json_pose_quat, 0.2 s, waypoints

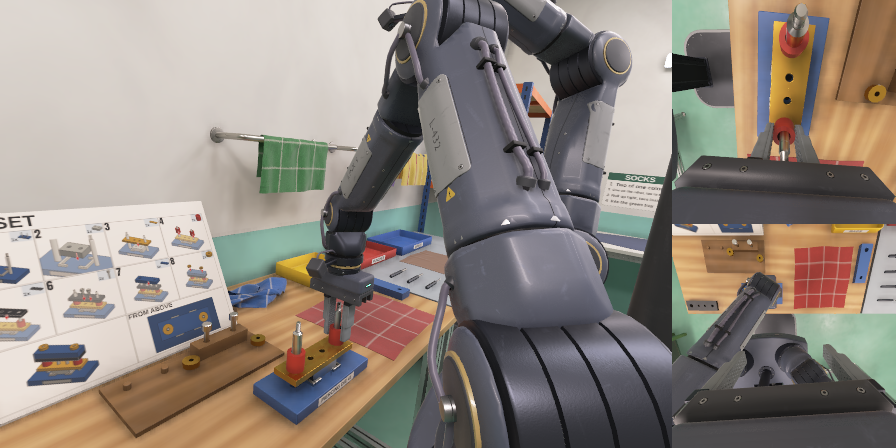R 283 -126 485, 0 0 -100, 0 -100 0, 110. L 378 -81 79, -1 0 -100, 100 -9 -1, 28. Base. Camera 87 443 406, 50 -84 -20, -84 -53 9
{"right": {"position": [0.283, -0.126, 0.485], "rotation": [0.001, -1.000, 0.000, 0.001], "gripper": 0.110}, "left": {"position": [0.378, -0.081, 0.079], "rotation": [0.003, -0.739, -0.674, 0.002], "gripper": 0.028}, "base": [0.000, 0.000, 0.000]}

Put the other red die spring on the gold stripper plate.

{"left": {"position": [0.377, -0.081, 0.073], "gripper": 0.000}}
